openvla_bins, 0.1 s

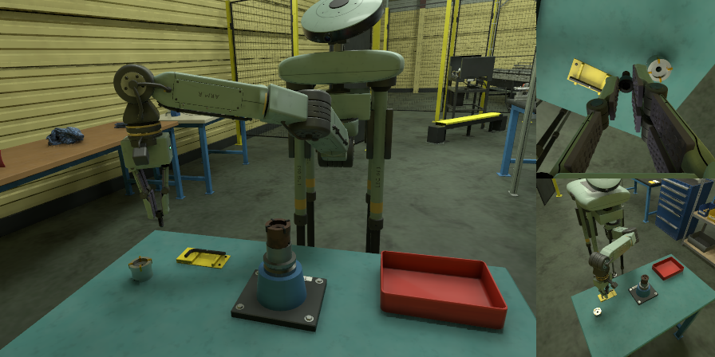R -227 57 705, 6 94 33, -98 11 -13, 14. Base. Camera 451, -5 -94 -32

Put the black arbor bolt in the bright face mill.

116 138 137 128 128 128 22 128 128 128
